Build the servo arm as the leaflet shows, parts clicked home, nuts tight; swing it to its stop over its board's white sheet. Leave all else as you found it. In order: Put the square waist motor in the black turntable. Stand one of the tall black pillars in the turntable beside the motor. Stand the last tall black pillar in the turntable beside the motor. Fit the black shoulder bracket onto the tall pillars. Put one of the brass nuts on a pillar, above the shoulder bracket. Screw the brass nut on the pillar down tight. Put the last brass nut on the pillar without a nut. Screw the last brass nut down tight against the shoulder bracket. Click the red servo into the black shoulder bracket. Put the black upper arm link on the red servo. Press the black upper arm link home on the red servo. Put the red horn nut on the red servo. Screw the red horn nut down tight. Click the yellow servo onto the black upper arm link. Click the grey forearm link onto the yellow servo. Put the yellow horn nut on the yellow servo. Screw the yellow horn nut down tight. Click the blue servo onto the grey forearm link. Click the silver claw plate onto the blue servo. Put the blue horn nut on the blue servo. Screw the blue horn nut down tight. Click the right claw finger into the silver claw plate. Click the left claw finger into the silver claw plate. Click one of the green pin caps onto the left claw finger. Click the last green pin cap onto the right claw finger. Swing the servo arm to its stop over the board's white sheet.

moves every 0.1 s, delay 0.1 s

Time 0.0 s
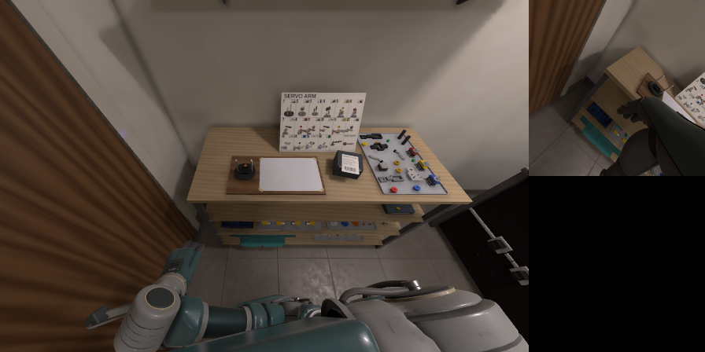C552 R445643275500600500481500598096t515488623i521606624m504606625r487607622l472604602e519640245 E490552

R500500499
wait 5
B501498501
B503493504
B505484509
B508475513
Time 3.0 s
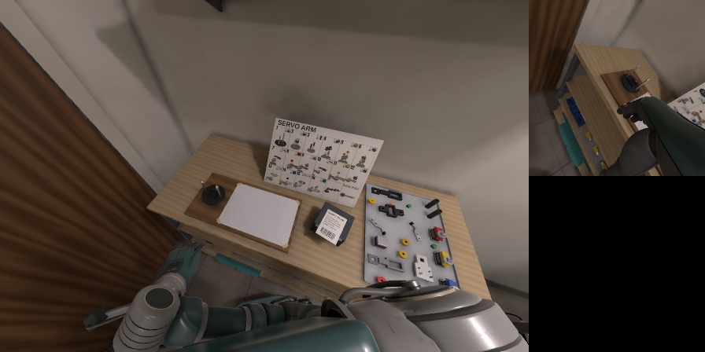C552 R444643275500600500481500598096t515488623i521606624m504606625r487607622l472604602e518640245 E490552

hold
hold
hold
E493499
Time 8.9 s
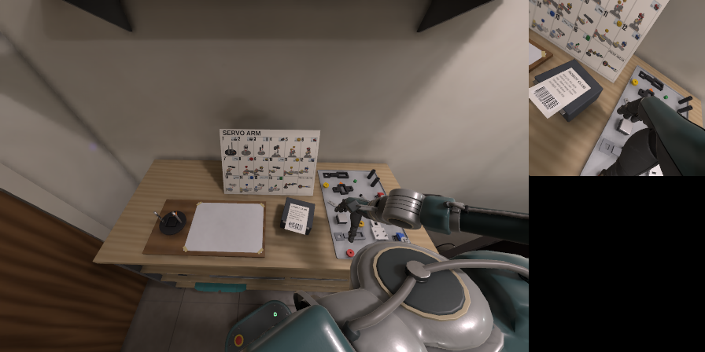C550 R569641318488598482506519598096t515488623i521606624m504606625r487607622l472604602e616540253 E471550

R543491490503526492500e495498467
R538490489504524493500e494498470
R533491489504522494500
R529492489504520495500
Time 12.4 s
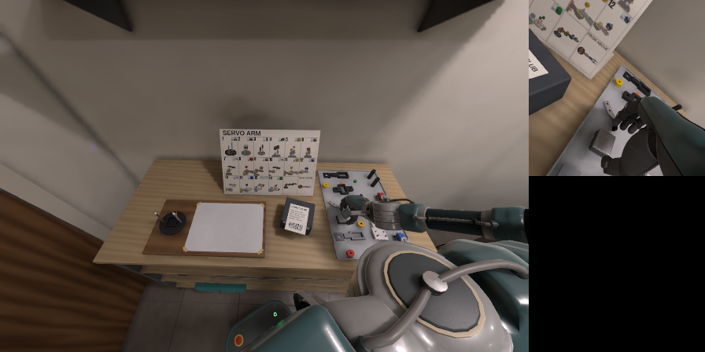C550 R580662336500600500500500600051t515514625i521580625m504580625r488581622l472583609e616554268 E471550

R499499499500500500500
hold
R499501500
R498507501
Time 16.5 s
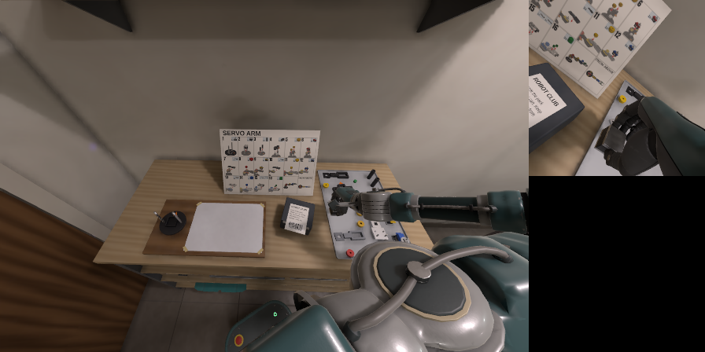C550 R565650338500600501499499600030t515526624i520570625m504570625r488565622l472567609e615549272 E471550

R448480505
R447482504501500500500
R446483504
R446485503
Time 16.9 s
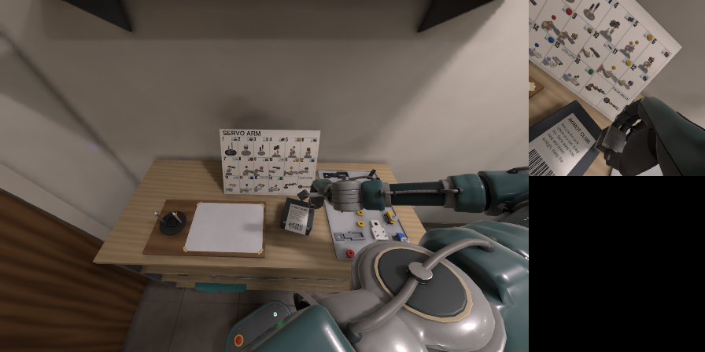C550 R543642340500600501500499600030t515526624i520570625m504570625r488565622l472567609e612554285 E471550

R446486502
R446487501500501500500
R446488500
R446489499e458515545
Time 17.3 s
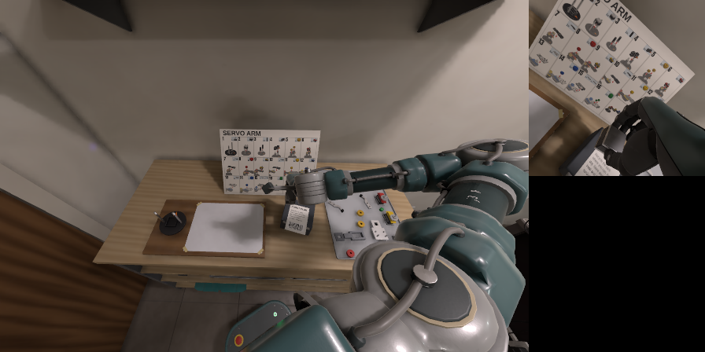C550 R519636341500600501501499600030t515526624i520570625m504570625r488565622l472567609e600563305 E471550

R446490499e452510543
R446491498
R446491497
R446492497
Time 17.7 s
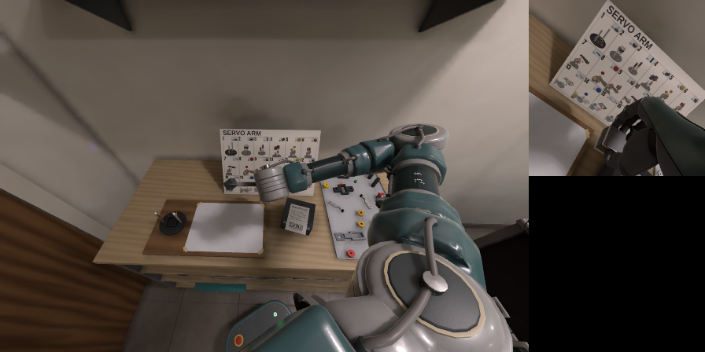C550 R496632341500600501501499600030t515526624i520570625m504570625r488565622l472567609e579569324 E471550

R446493497501500500500e444508523
R446493496e443504519
R445493495501500501500e444503514
R445494495e444504509
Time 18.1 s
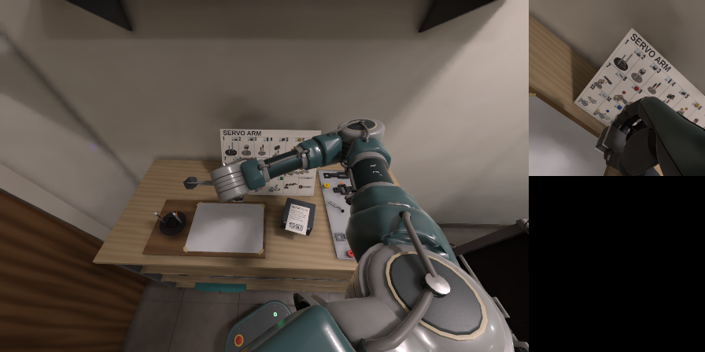C550 R472629339500600502501498600030t515526624i520570625m504570625r488565622l472567609e554572335 E471550

R446496494e446503505
R446497494t501526491m501490497
R446497493501501500500
R446498492
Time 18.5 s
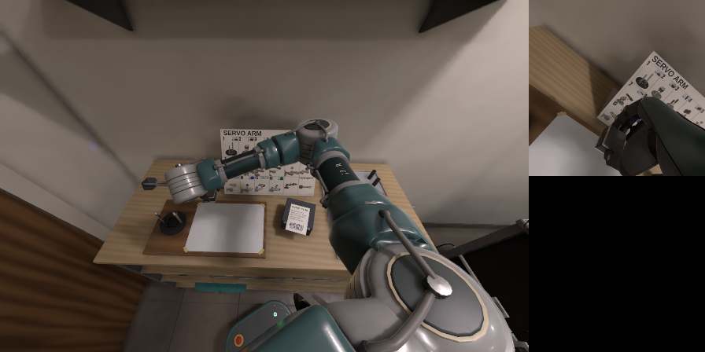C550 R446628337499600502502498600030t514526624i521570625m504571625r488565622l472567609e524575336 E471550

R446500491e448501490
R446501491e450499487
R447503491e451501483
R448506490e453504479
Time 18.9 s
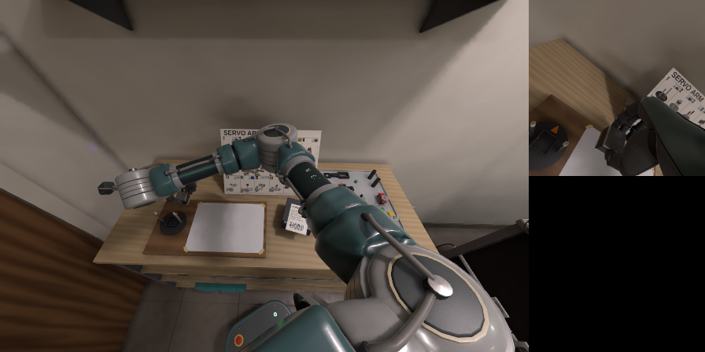C550 R425628334500600502502498600030t513526624i521570625m504571625r488565622l472567609e507575332 E471550

R454510490501500501500e459506478
R462514491e467507479
R476518494e477510483
R489519497t504526491m500489496e490510490
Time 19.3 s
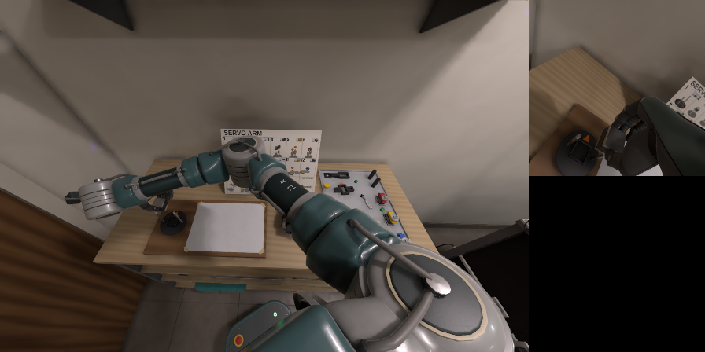C550 R406635330500600502502498600030t513526624i521570625m504571625r488565622l472567609e487578321 E471550

R498513499
hold
hold
R500499499
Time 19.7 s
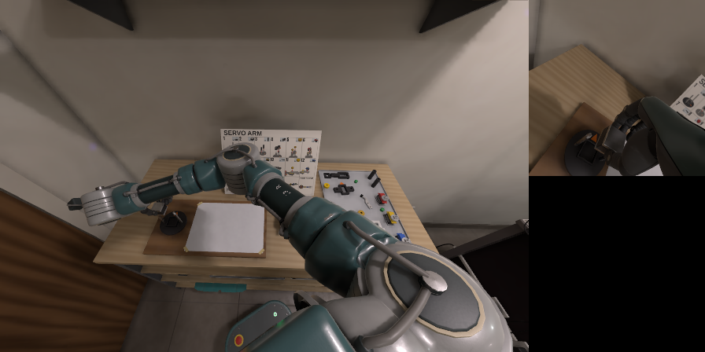C550 R405639330499600502502498600030t514526624i521570625m504570625r488565622l472567609e486580320 E471550

hold
R500501499
R502514500500501500500
R503528500500501499500
R502535500e500527489
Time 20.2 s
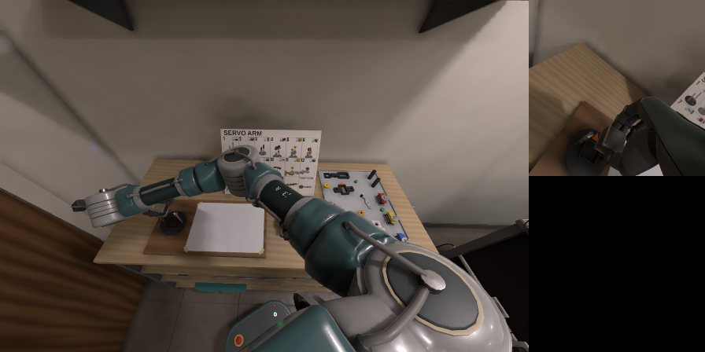C550 R405643331499600502503498600029t514526624i521570625m504570625r488565622l472567609e486581320 E471550

R501534499
R500529498
R500521498500500500500
R500511499
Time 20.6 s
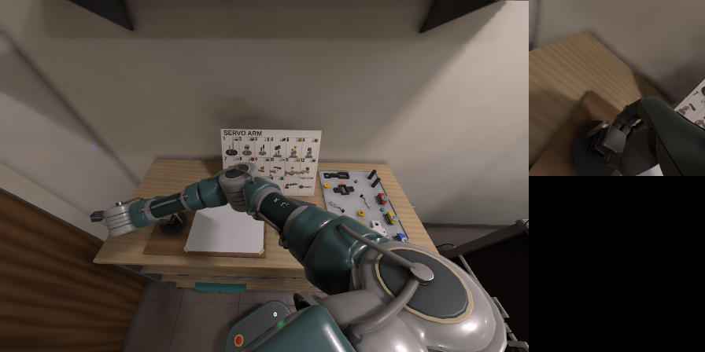C550 R406657331500600502503498600029t514526624i521570625m504570625r488565622l472567609e486591315 E471550

Re501506497
hold
hold
hold
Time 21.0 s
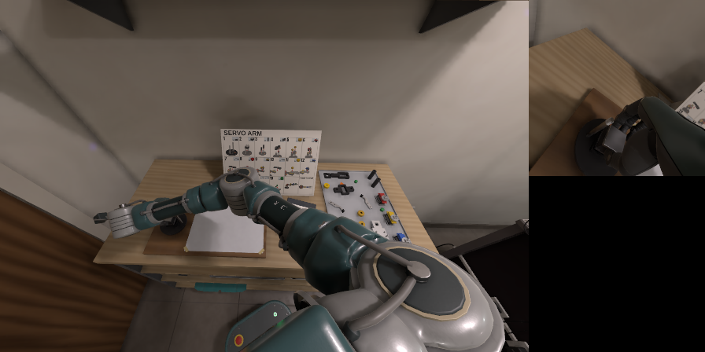C550 R406659331500600502503498600029t514526624i521570625m504570625r488565622l472567609e486593314 E471550

hold
R501499499
R502499499
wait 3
R500500499
R500501499500499500500
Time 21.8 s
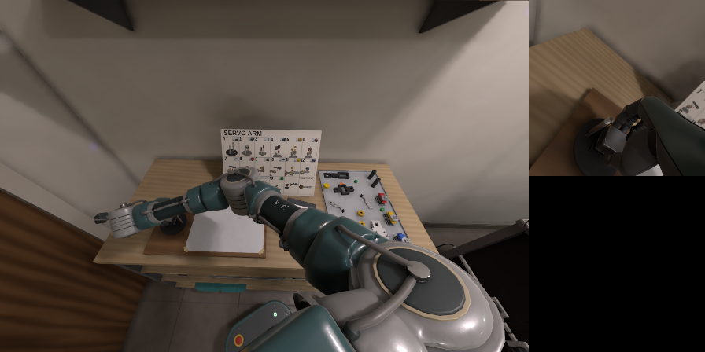C550 R406659331500600502503498600029t514526624i521570625m504570625r488565622l472567609e486594314 E471550

R500502499
R501503499
R501504499
R500504499
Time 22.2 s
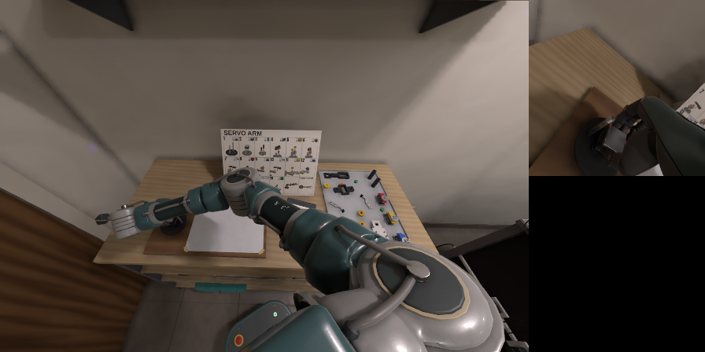C550 R406661331500600502502498600029t514526624i521570625m504570625r488565622l472567609e486594314 E471550

R500505499
R500505498
hold
hold
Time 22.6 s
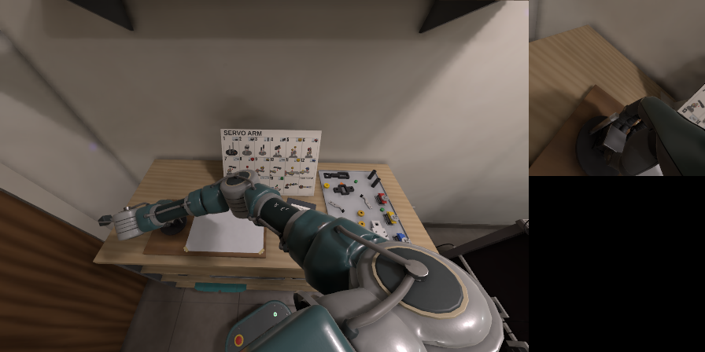C550 R406663331500600502503498600029t515526624i520570625m504570625r488565622l472567609e486595313 E471550

hold
Rt501513497i500491498m500495499
Rt500501500i500499500m500499500
Rt500499500i500501500m500501500r500501500l500501500
R500500499t500499500i500501500m500501500r500502500l500502500
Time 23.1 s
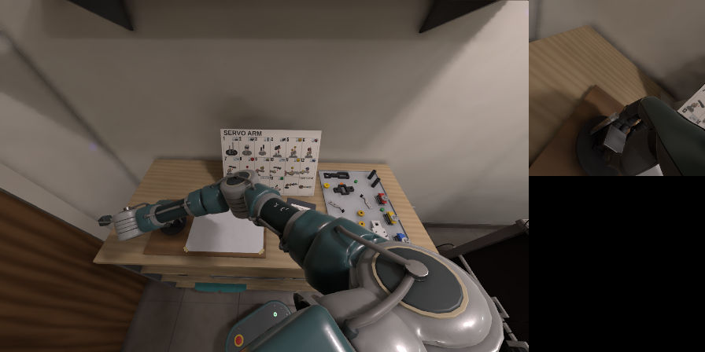C550 R406663331500600502502498600032t514525624i521571626m504571625r488565622l472567609e486595313 E471550

R500500499t500498500i500502500m500502500r500503500l500503500
Rt500497500i500502500m500502500r500504500l500504500
Rt500490500i500509500m500509500r500512500l500513500
Rt501490500r500512500l500513500
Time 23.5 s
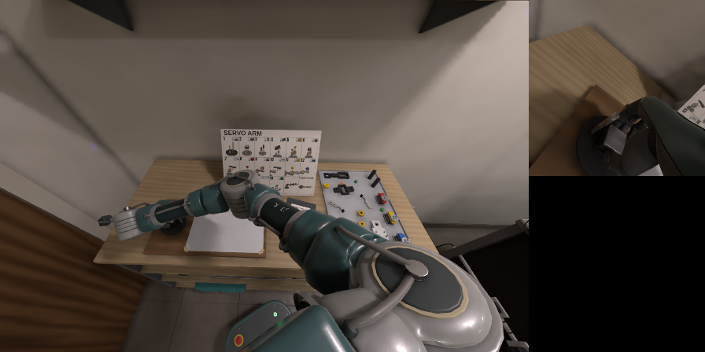C550 R406663331500600502502498600040t514521624i521575626m504575625r488571622l472573609e486595313 E471550

Ri500505500m500505500r500510500
hold
hold
hold
R500494499
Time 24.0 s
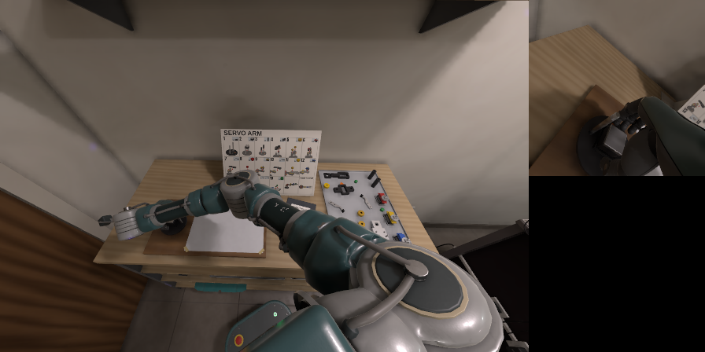C550 R406663331500600502502498600052t515513624i521581626m504581626r488580622l472583609e486595313 E471550

R500483499
R501472499
R501464499e501482511
R500462499
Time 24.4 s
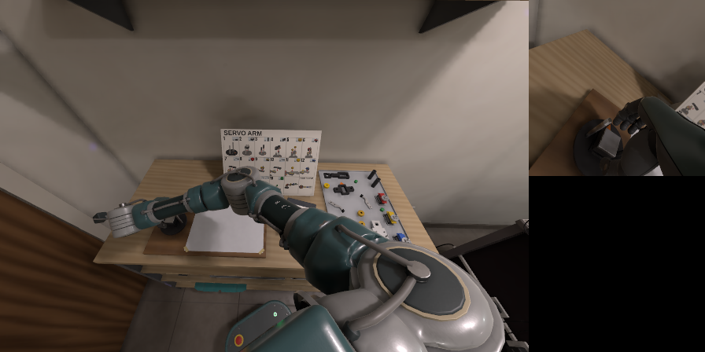C550 R406656331500600502502498600053t515513624i521580626m504581626r488580622l472583609e487593315 E471550

R500464499
R501474499
R500487500
hold
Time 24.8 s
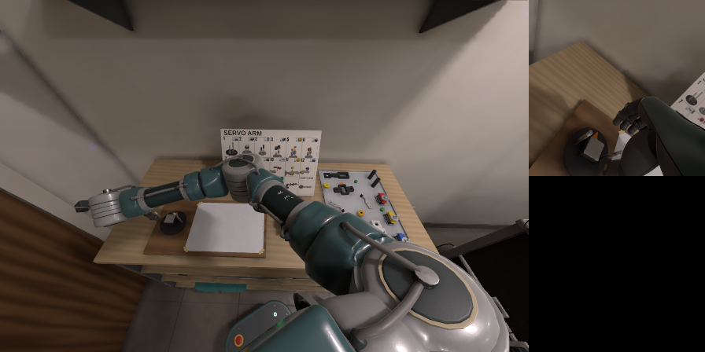C550 R406641331500600502502498600053t515513624i521580626m504581626r488581622l472583609e487586319 E471550

hold
hold
Ri501501500
Rt500494501i501507501m501504500r500494498l501498500
Rt500485501i502517501m501512501r500477488l503483498
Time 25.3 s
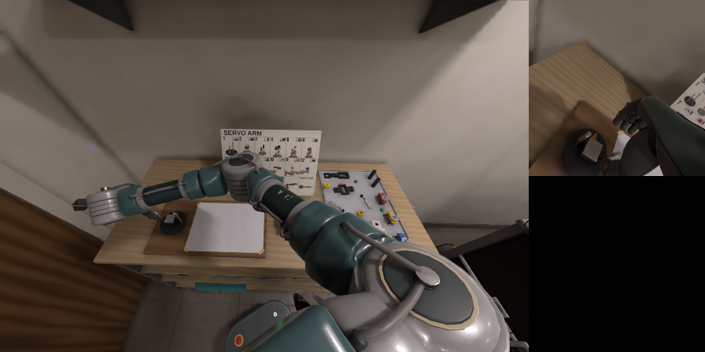C550 R406641331500600502502498600053t515513624i521581626m504581626r488580622l472583609e487586319 E471550

Rt500478500i502519500m502521501r502461465l506461483
Rt500481498i502517497m502521499r502468455l506458461
Rt500488498m502515499r502483458l504474456
Rm501507499r501497477l501494468
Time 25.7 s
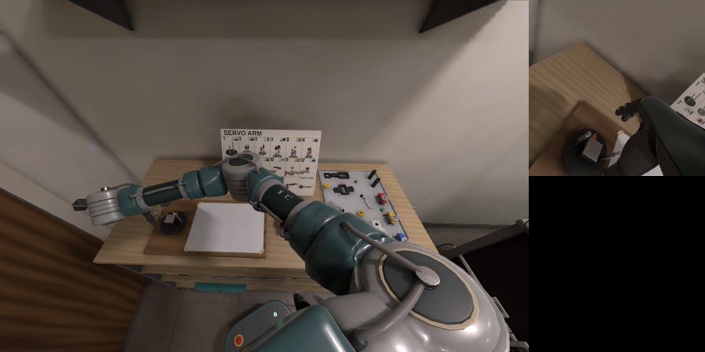C550 R406641331500600502502498600096t515491624i523602626m506602626r489541582l479540583e487586319 E471550

Rl500501486
Rl500501496
R509500499500501500500t500510502i500498500m500494500r500500499l500500498
R524500500500503500500t500512502i500492500m500489500
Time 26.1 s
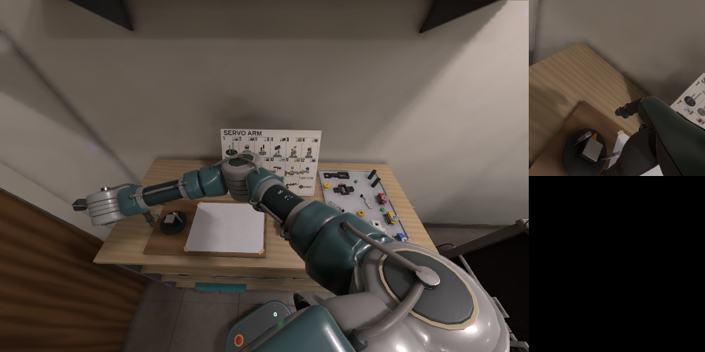C550 R406641331500600502502498600096t515488623i523601626m506606626r490540567l478539561e487586319 E471550

R539500502500504500500t500512501i500492499m500489500e530502517
R549500504499505500500t500511500m500489500e539502520
R553499506499506500500t500509500i501494499m500488500e543503519
R555500506500506500500t500510500i501490500m500488500e545504516
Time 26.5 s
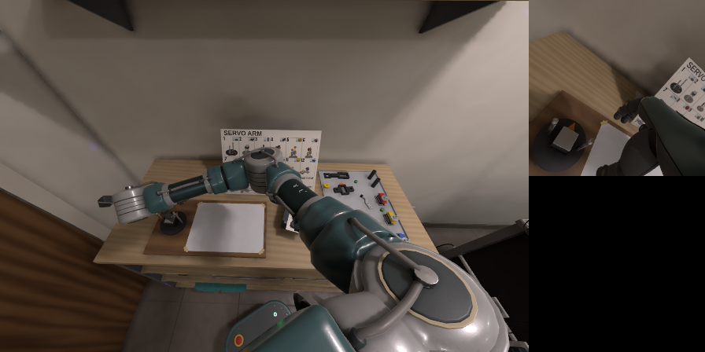C550 R424641333500600501509499600074t515503625i523592625m506593626r490540566l478539560e499587326 E471550

R555500507500506499500t500511500i500488500m500488500e547503513
R555500507500506499500t500509500i500488500m500488500e547501510
R554500508499506500500t500509500i500488500m500488500e548499508
R554501508499507500500t500509500i500490500m500494500e549498505
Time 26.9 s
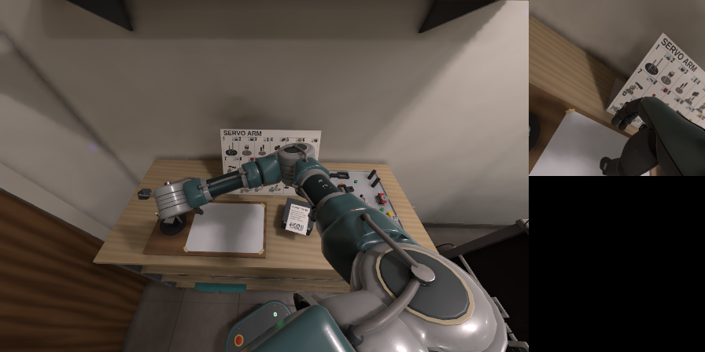C550 R448641336500600502518498598048t515515625i524578625m506577626r490540566l478539560e520588332 E471550

R554501509500507499500t500508500i500495500m500494500e550498502
R554500510500506499500t500503500i500497500e550495499
R554500510500506499500m500498500e552492497
R553500510500506500500t500507498i500495499m500496498r500500499l501500499e552490493
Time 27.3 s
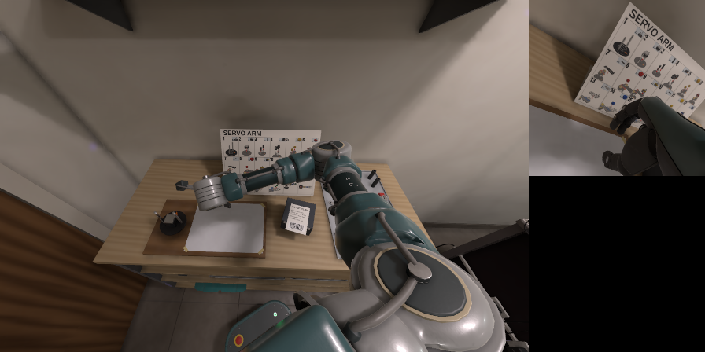C550 R471641341500600502528499596033t515522625i524570626m506570626r490540566l478539560e542587333 E471550

R553501510500506500500t500502500i500499500m500499500l501500500e552488490
R553501511500506499500t500501500
R553501511499506499500
R553501512499506500500i500501500m500501500
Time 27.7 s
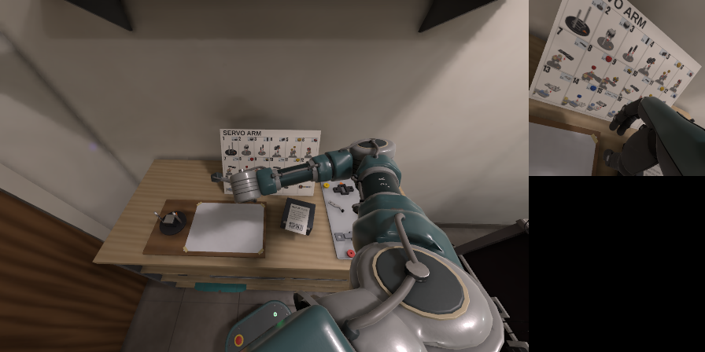C550 R495642346500600502536499593029t515525625i524568625m506569625r490540566l479539559e564582329 E471550

R553501513500506500500
R553501513500506500500
R552501513500506500500
R552501513500506499500
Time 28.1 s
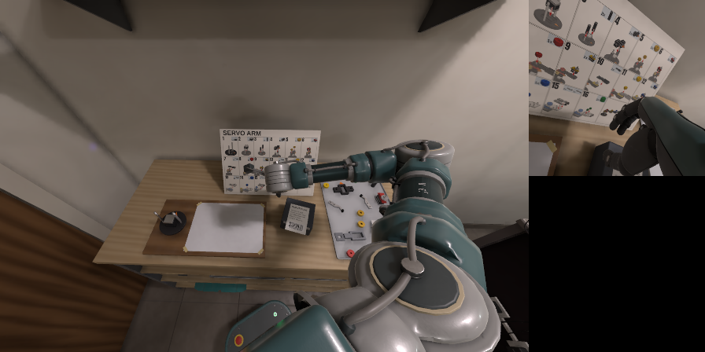C550 R521643353500600501545500589030t515524625i524569625m506569625r490540566l479539560e588573316 E471550

R552501514501506499500
R553501515501506500500
R552502515500506500500
R551502515500506500500
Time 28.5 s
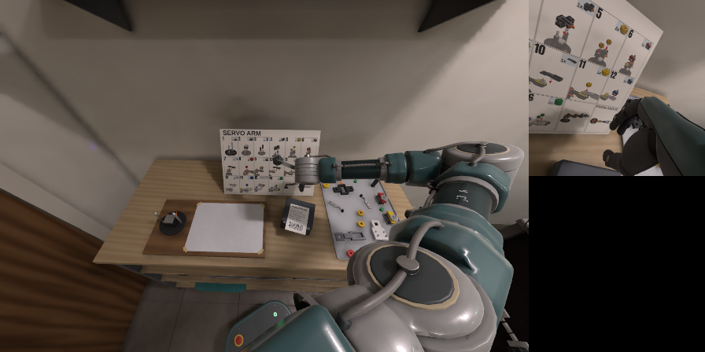C550 R541643360500600501552499585030t515524625i524569625m506569625r490540566l479539560e598567308 E471550

R551502515500506500500
R553501516500506500500
R553501516500506500500
R553502516501506500500
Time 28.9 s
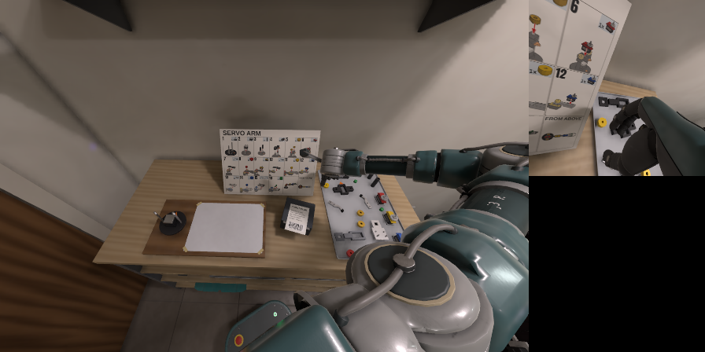C550 R564644367500600500560500580030t515524625i524569625m506569625r490540566l479539560e605560298 E471550

R552502517501506500500
R551503517500505499500
R551503518500505499500
R551503519501506500500
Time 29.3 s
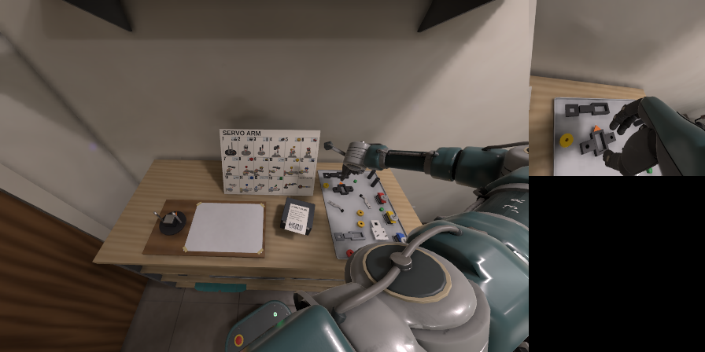C550 R587646375500600500566500575030t515524625i524569625m506569625r490540566l479539560e607556294 E471550

R551504519501506500500
R550505519501506500500
R550505519500506499500
R550506520500506499500
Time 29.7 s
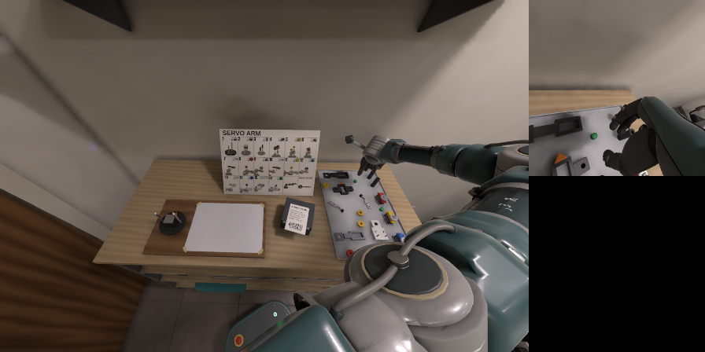C550 R610648384499600500573500569030t515524625i524569625m506569625r490540566l479539560e607557295 E471550

R545508519501505499500
R540510517501504499500
R531512513501503500500e485519522
R519516508501502500500e484517520
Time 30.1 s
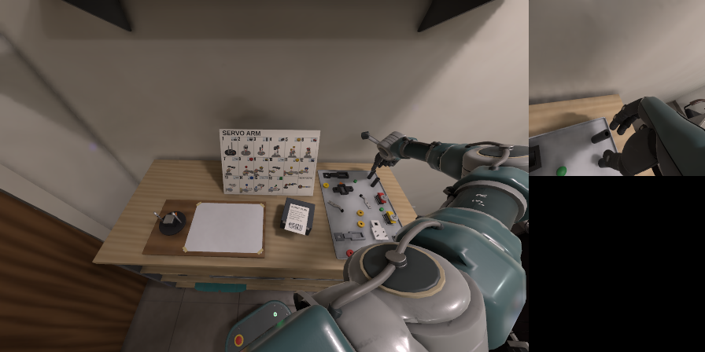C550 R629653392499600500577501563030t515524625i524569625m506570625r490540566l479539560e602563301 E471550

R508512504501501499500
R502506499
hold
hold
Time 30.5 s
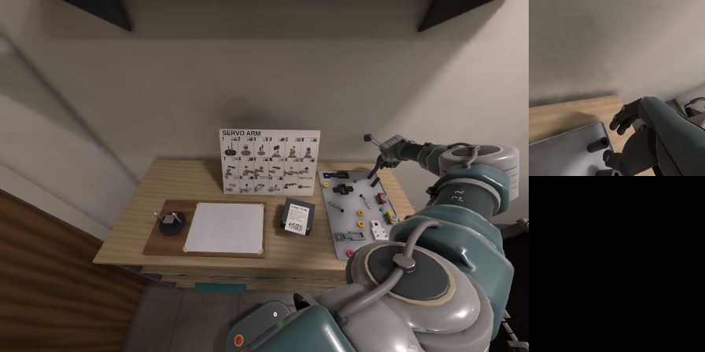C550 R633657394499600501578500562030t515524625i524569625m506570625r490540566l479539560e598568306 E471550

R498499498
hold
R497499498
R497499497
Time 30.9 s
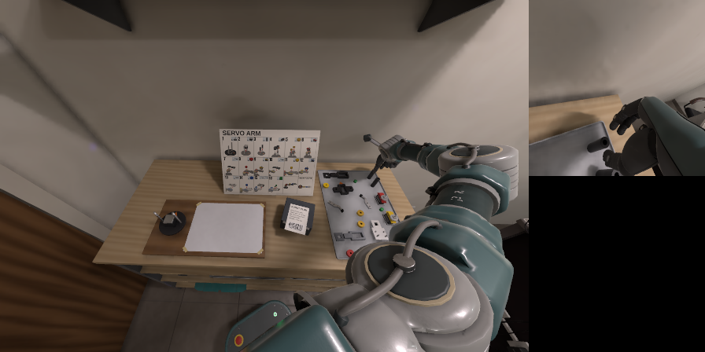C550 R633658394500600501578500562030t515524625i524569625m506570625r490540566l479539560e598568306 E471550

hold
hold
hold
R496506500500501500500
R495513501
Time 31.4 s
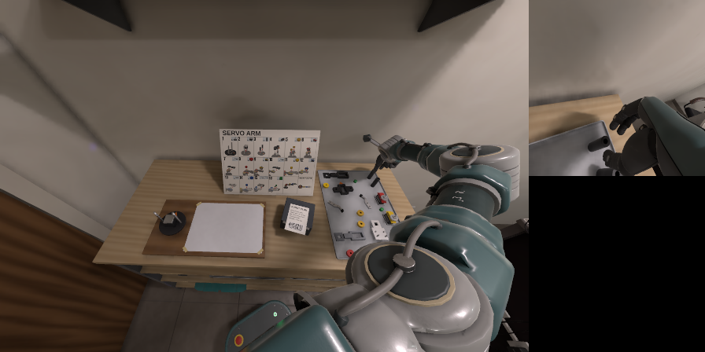C550 R633658394500600501578500562030t515524625i524569625m506570625r490540566l479539560e598568306 E471550

R495516500
R498514498
R499508498
hold
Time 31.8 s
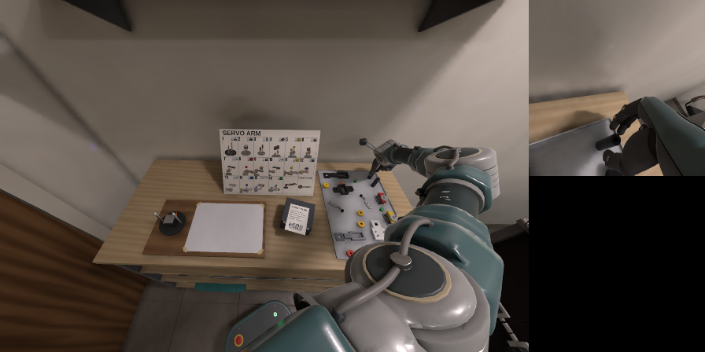C550 R631665395500600501579500562030t515524625i524569625m506570625r490540566l479539560e595572309 E471550

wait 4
R499498497
hold
hold
hold
Rt500507500i500494500m500494500
Rt500512500i500489500m500489500
